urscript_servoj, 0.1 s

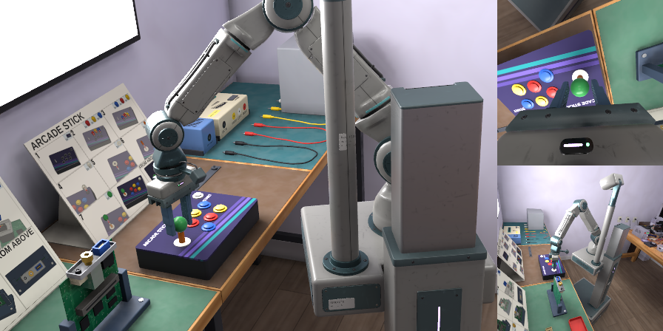R joints -61 34 32 107 -25 47 55, 99 490 102, 1 0 -100, -78 62 -1, 43. Torso joints 494. Base. Camera -1238 284 867, 90 3 -43, -1 -100 -9
servoj([-1.0647, 0.5923, 0.5638, 1.8605, -0.4375, 0.8124, 0.9587])
rq_move(155)
set_torso([0.494])
set_base([0.000, 0.000, 0.0000])

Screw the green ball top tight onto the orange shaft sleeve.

servoj([-0.9559, 0.6423, 0.7165, 1.8572, -0.5572, 0.8556, 0.4954])
set_base([0.000, 0.000, 0.0003])
